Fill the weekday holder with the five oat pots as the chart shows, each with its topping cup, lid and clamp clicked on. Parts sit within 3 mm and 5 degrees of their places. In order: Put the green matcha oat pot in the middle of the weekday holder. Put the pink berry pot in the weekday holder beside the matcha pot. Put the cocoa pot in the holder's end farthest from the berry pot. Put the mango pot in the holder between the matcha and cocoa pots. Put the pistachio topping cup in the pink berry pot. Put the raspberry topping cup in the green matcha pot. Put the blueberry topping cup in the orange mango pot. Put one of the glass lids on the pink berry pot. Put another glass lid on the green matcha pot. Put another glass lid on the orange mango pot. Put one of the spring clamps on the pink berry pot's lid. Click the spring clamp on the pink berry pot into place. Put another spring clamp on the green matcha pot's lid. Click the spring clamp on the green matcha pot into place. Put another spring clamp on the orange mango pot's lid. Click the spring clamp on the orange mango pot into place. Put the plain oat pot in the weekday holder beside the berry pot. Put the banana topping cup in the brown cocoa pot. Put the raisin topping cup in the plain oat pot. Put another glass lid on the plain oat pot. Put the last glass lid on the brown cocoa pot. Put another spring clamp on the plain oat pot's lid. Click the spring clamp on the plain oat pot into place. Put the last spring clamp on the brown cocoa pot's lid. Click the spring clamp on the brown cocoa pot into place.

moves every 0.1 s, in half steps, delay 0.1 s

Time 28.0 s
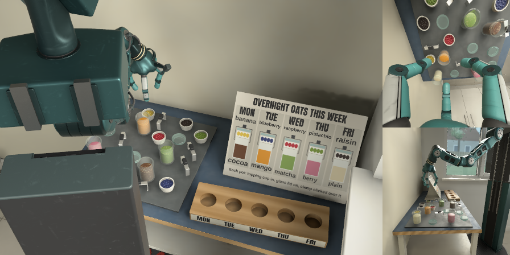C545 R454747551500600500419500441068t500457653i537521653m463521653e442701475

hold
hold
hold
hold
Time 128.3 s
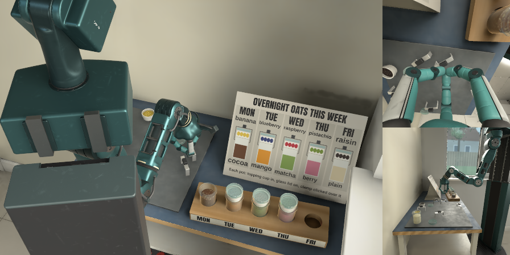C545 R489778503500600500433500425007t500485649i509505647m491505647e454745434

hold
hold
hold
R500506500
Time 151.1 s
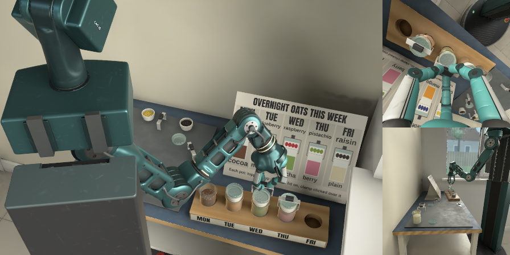C545 R549762455499600500403499525013t500486652i513507652m486508652e482737432

R498500501
hold
hold
R498504501500502500500
R498508501500504500500
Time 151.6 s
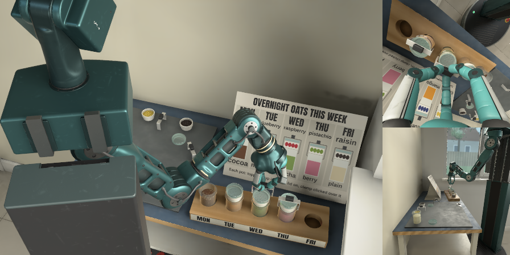C545 R549763455500600499403500525013t500486652i513507652m486508652e482737432

R499510503
R499510503
R498510501
R499510498
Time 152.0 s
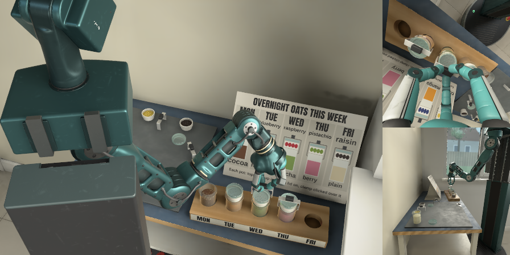C545 R549765455500600499404500527013t500486652i513507652m486508652e481737432

R500510500
R500510500
R500510500
R500510500
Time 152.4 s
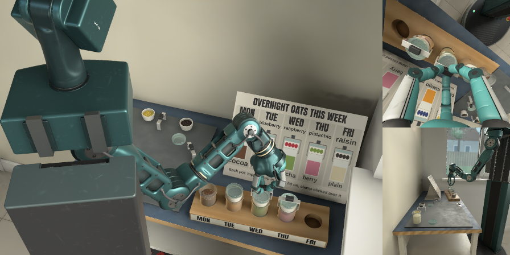C545 R549767455500600499404500526013t500486652i513507652m486508652e480738431

R500510500
R500510500
R500512500
R500512500
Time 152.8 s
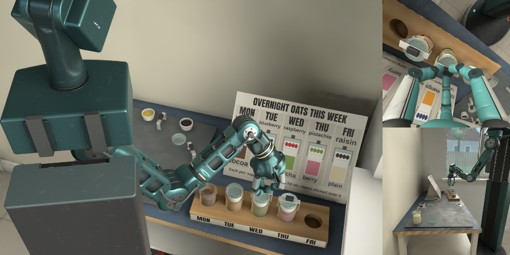C545 R549769455500600499404500526013t500486652i513507652m486508652e479738431

R500510500
R500510500
R498510501
R497510499
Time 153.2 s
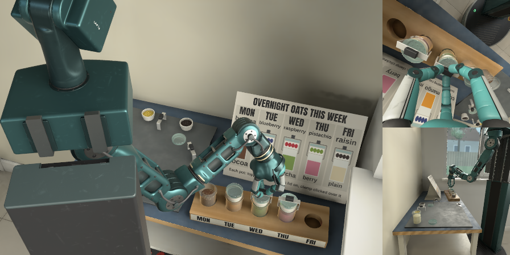C545 R549772455500600499404500526013t500486652i513507652m486508652e479739430

R500506500
Rt500501500i495498498m504498498
Ri495498498m504498498
Rt500502499
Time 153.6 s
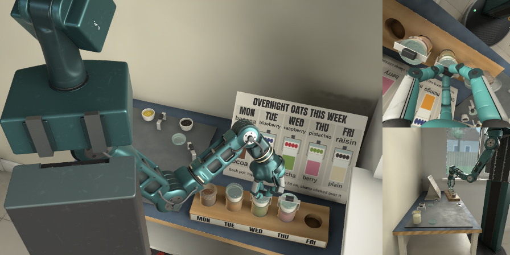C545 R549773455500600499404500526014t500485652i513508653m486508652e479739430

Rt500502499i496498498
Rt500501500i498499500m501499500
R500500500t500499500i501500500m499500500
Rt500498500i501501500m499501500
Rt500498500i502501500m498501500
Rt500498500m498501500
Rt500498500
Rm501500500
hold
R500498500
R500494500
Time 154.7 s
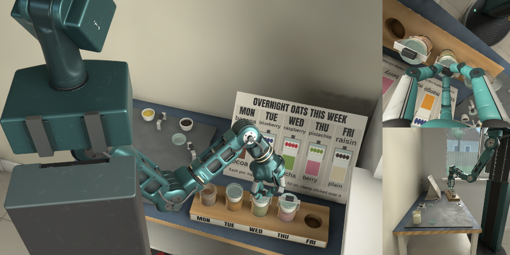C545 R549773455500600499404500526019t500482652i515509653m484509652e479739430

R500482500t500499500i502501499
R498474501t500501501i497498500m501499501
R496478501t500504501i495497500m503498501
R495486504i496498500m504498500
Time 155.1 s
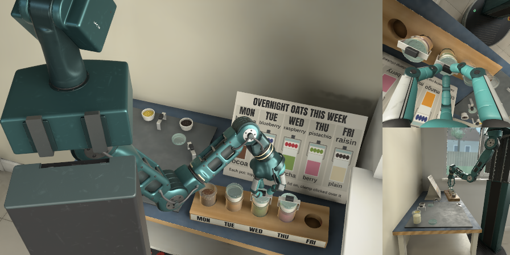C545 R549769455500600500404500526018t500482652i515508653m485509653e480738431

Rt500505500i495497500m505497500
R499500503t500506500i495497500m505497500
R500504500t500506500i495497500m505497500
R500504500t500506500i495497500m505497500
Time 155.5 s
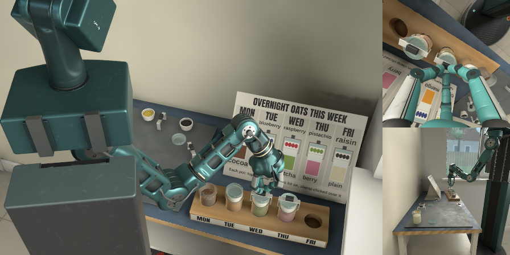C545 R548768456500600499404500526005t500489653i509505653m490506653e479738431

R500504500t500506500i496498500m505497500
R500506500t500504498i494497497m505497497
R500508500t500506497i492496496m507496496
R499510498
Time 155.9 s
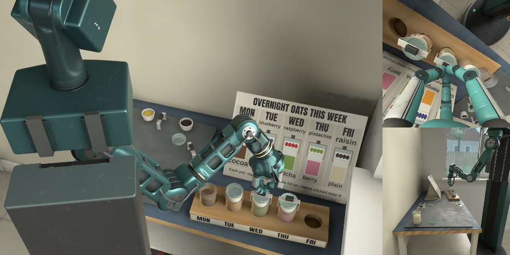C545 R548769456500600499404500526000t500492653i507504654m493504653e479738431

R497510499m507496497
R497512499
R498516501t500513493i484491490m516491490
R498520501t500521488i475486482m525486482
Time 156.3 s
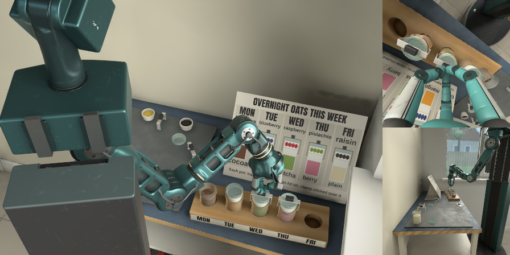C545 R548769456500600500404500526000t500493653i506504653m493504653e479738431

R497522499t500524485i471483477m528484477
hold
R500522500i472484478m527484478
hold
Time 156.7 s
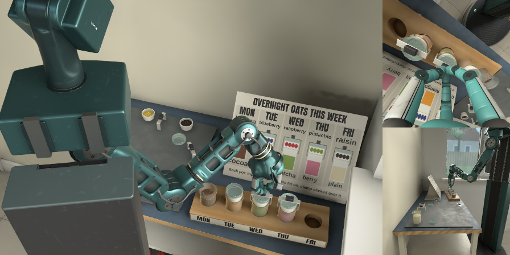C545 R548769456501600500404501526000t500494653i506503653m494503653e479739431

hold
hold
R501512502t500530478i464479465m535480466
R501502502t500532475i462478461m537478462
R501492502m538478461
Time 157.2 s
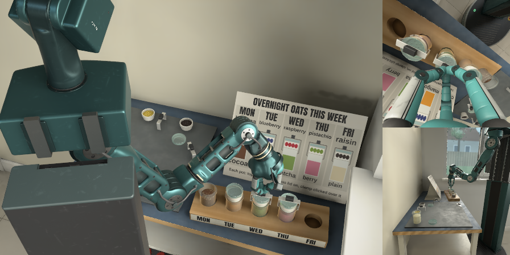C545 R548770455500600499404500526000t500494652i505503653m495503652e479739431

R501482502t500532475i462478460
R494476506
R483478518500502500500
R466484543500506500500
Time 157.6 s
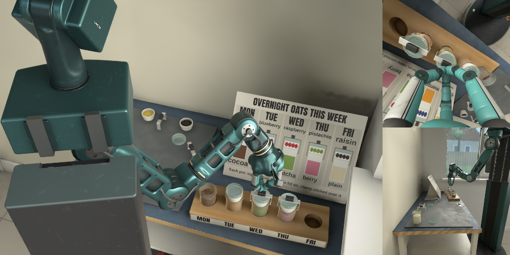C545 R547766457500600500404500527000t500494652i505503653m495503652e479738432

R450494565500508500500t500532476i462478461m537479462
R438504579500512500500t500522484i472484474m528484475
R431510586500518500500t500500495i495497492m505497492
R431514586500520500500t500484500i513507500m487507500
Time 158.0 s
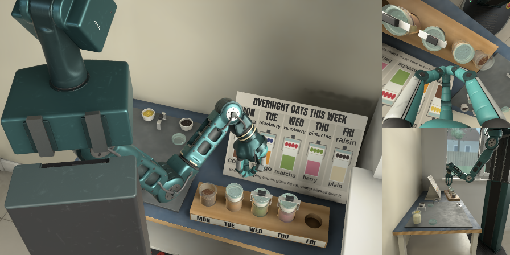C545 R534766473500600500407500536000t500493651i506503652m494503652e475738439

R431518584500522500500t500483501i515509501m485509501
R431520584500524500500
R433520585500524500500i507504501m493504501
R433522585501522502500t500499500m498501500
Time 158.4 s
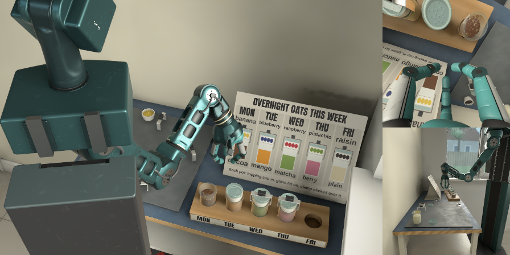C545 R519770492501600499414501551029t500477652i520511652m480511652e470735449

R431522586503522501500
R433520583502522499500t500501500i499499500m501499500
R433520583500518500500
R436520580501514502500t500501500
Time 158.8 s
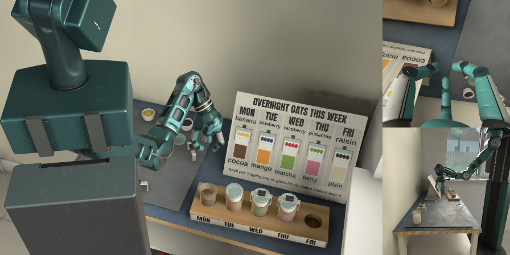C545 R505775510501600499423501564029t500477652i520511652m480511652e465728462

R442520574501512502500
R457516554
R473510532503504501500
R488504514
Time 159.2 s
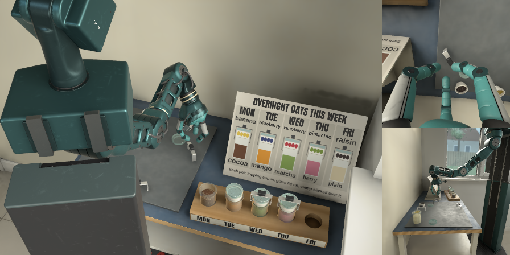C545 R495778522500600499427501569028t500478652i519511652m481511652e463721471

hold
hold
hold
hold
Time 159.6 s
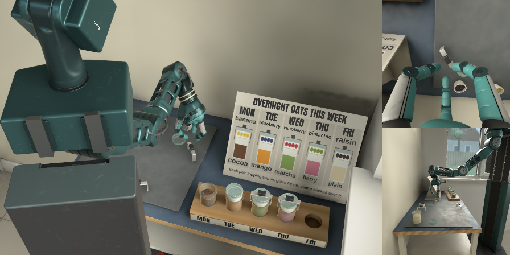C545 R495778522500600500427500569028t500478652i519511652m481511652e463721471

R500508500
R499516498
R499528498
R502540499
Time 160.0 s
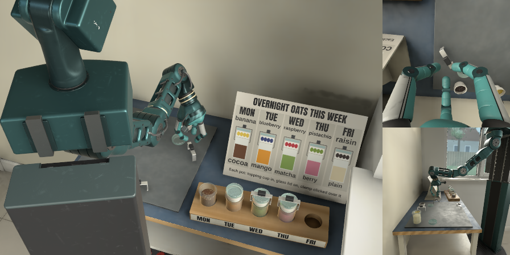C545 R495782522500600500427500569028t500478652i519511652m481511652e463721471

R502546499
R500544500
R500532500
R500518500
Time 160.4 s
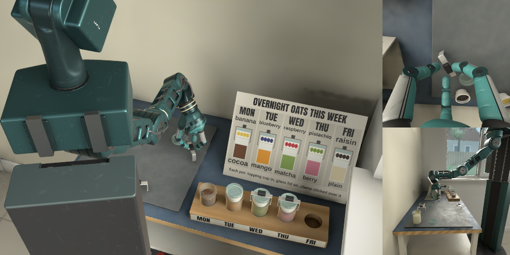C545 R495791522500600500427500569028t500478652i519511652m481511652e463719473

R500508500
hold
R500500500
Rt500502500i498499500m502499500
Rt500505500i496498500m504498500
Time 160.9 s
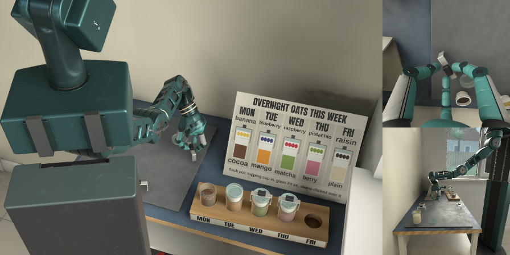C545 R495792522500600500427500569027t500478652i519511652m481511652e463719473

Ri496498500
Rt500505500i496498500m504498500
Rt500505500i498499500m504498500
Rt500501499i498499499m502499499
Rt500504498i493496497m506497497
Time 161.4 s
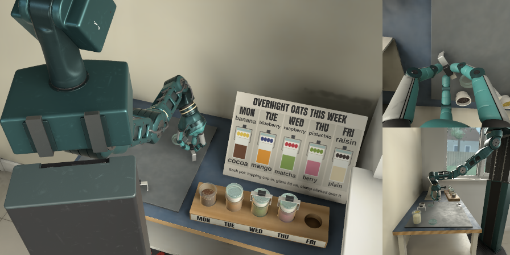C545 R495792522500600500427500569019t500483653i516509653m485509653e463719473

Rt500505497i491495495m507496496
Ri492495496m506497497
Rt500504498
hold
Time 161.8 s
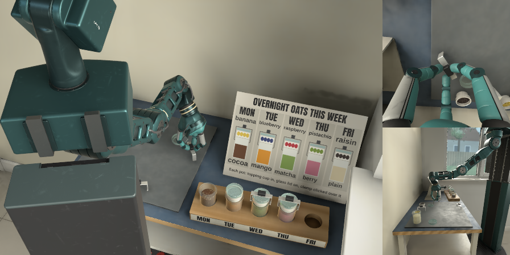C545 R495792522500600500427500569017t500484652i515509652m486508652e463719473

hold
R501486497
R506472492499498498500
R515454474499490498500
R525440454500484500500
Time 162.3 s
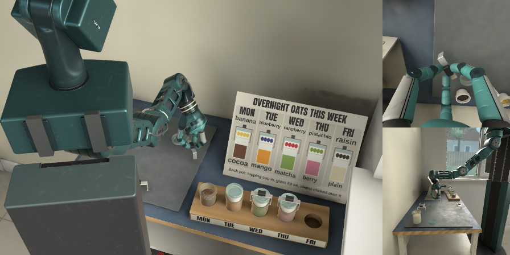C545 R496786520501600500425501566016t500484652i515509652m486508652e463723469

R536438436501476502500
R541444426498468501500
R540454424498464501500
R540462428497462499500
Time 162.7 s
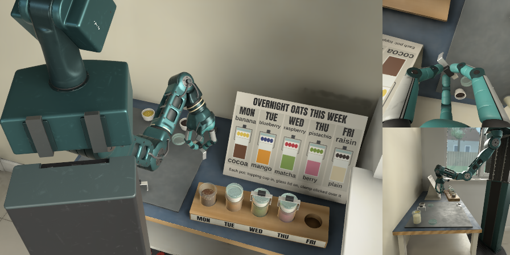C545 R504774505500600500413500549016t500484652i515509652m486508652e464733455

R539468432499462498500
R536472436500462500500
R534474438498462501500
R534474438497462499500m504499498
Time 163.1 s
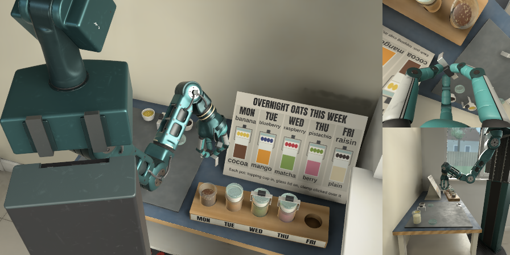C545 R512767491500600500403500522016t500484652i515509652m486508652e464739444

R534476436499464498500
R536478436500464500500
R539478432500462500500
R541480427500462500500
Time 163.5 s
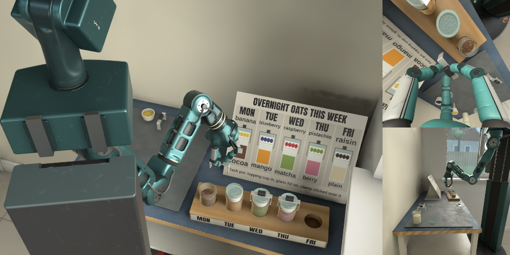C545 R520762477500600500400500495016t500484652i515509652m486508651e466742435

R542488423500468500500
R541496426500472500500
R529508448500482500500
R515518474499492498500i493495496m504499498
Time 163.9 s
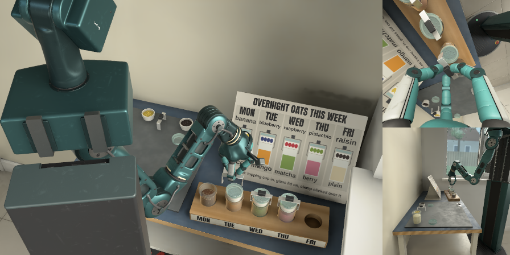C545 R528761462500600501403500475016t500484652i515509652m486508651e468743427

R503514491t500503499i494495497m503500499
R499504498t500502499i495496497m502500499
R500500500500500500500i495496498m502500500
Ri495496497m502500500
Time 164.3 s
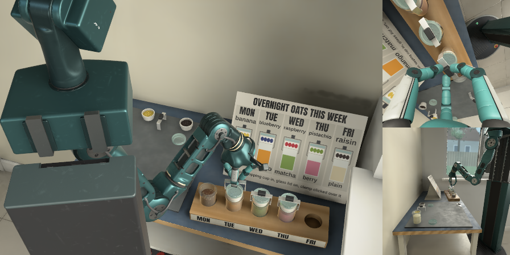C545 R529763461501600500404501473017t500484652i515509652m486508652e467744426

Ri494495497m502500499
R500502500500506500500i494495497m503500499
R500502500500512500500i494496497m502500499
R501504502500514500500i494496497m502500499
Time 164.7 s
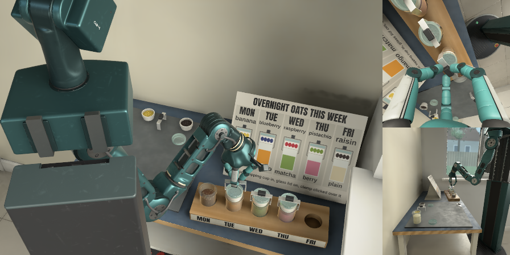C545 R529763461501600500403501477017t500484652i515509652m486508652e467744426

R503504501500514500500i494496497m502500499
R502506499i494496497m503500499
R499508498i494496497m503500499
R500510500i494496497m503500499
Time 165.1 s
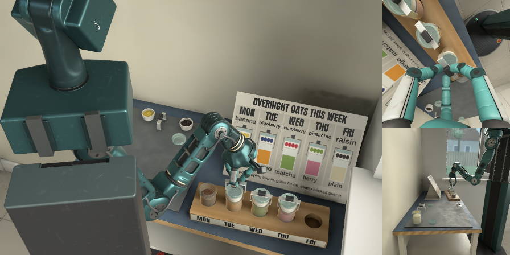C545 R529765461501600500401501484017t500484652i515509652m486508652e467744427

R500512500i494496497m502500499
R498512501i494496497m502500499
R498510501i494496497m503500499
R500510500i494496497m503500499
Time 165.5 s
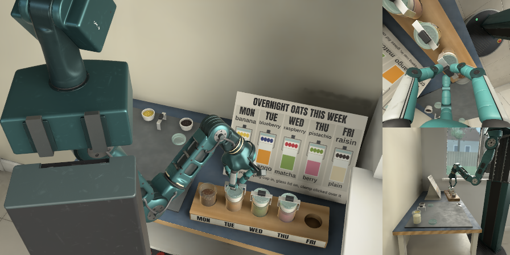C545 R529767461501600500401501484017t500484652i515509652m486508652e465744426

R502510499i494496497m503500499
R500510500i494496497m502500499
R500510500i494496497m502500499
R500510500i494496497m502500499
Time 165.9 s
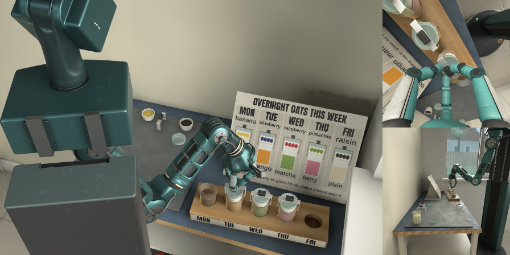C545 R529769461501600500401501483017t500484652i515509652m486508652e465745425

R500510500i494496497m503500499
R499510498i494496497m503500499
R500510500i494496497m503500499
R500510500i495496497m502501499
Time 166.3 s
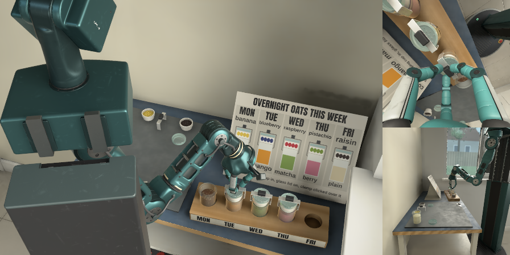C545 R529772461500600500401501483017t500484652i515509652m486508651e464745425

R500508500i495496497m502501499
R500506500i494496497m502501500
Ri494495497m502501500
Ri494495497m502501500
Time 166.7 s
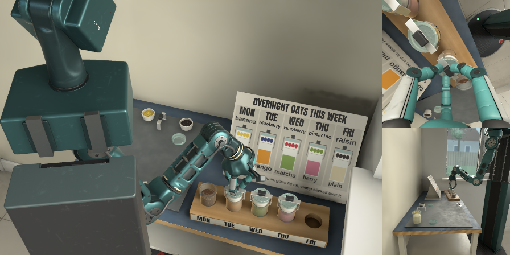C545 R529773461501600500401501483017t500484652i515509652m486508651e463745424

Ri494495497m502501500
Rt500501500i496497498m502501500
Ri499499499m501500500
R500500500t500499500i501500500m499500500
Rt500498500m499501500
Rt500497500i501501500m498501500
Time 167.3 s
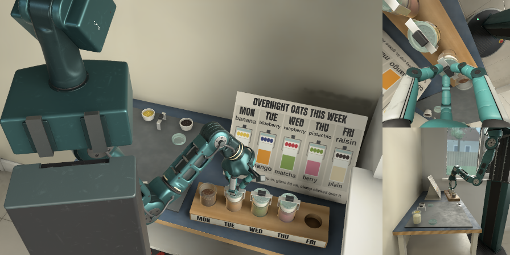C545 R529773461501600500401501483019t500483652i517510652m485509652e463745424

Ri502501500m497501500
hold
Rt500499500
Rt500498500m499501500
R500496500
R500492500
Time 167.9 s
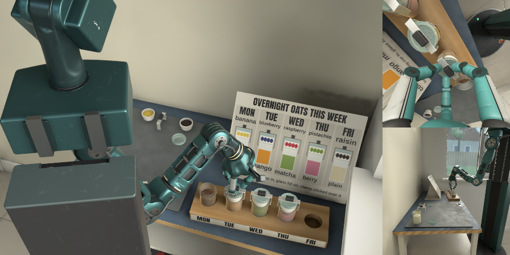C545 R529773461501600500401501483024t500480652i518511652m482510652e463745424

R500480500m499501500
R498472501t500502501i498499501m501500501
R495476497t500504501i496498501m503498501
R494488494t500504500i496498500
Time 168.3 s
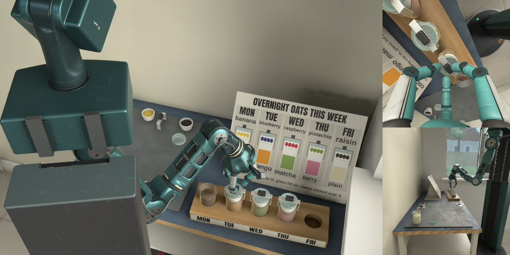C545 R529768461501600501401501484024t500480653i518510653m482510652e465745425

Rt500506500i494497500m504497500
R497500499t500506500i494497500m505497500
R498502501t500505500i495497500m505497500
R500504500t500506500i494497500m505497500
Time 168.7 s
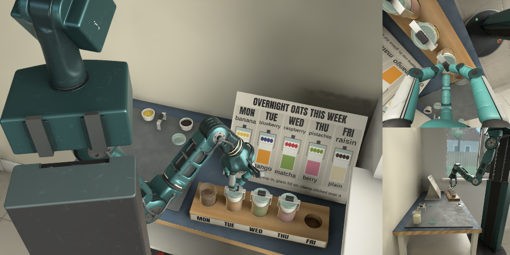C545 R528768460501600500401501483011t500487653i512507653m487507653e464745425

R500506500t500506500i494497500m505497500
R500506500t500506500i494497500m505497500
R500508500i496498499m505497500
R499508498t500505497i494496496m505497497
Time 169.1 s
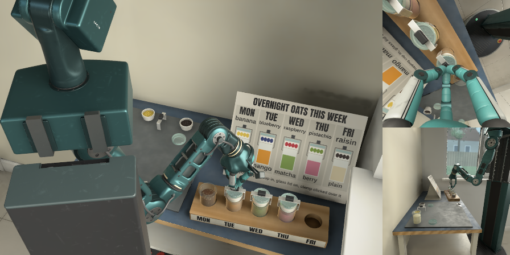C545 R528769460501600500401501483000t500492654i507504654m492505654e464745425

R499510498t500506497i493496496m506496496
R500512500t500506497i492496496m506496496
R500514500
R500518500t500513493i484491490m515491490
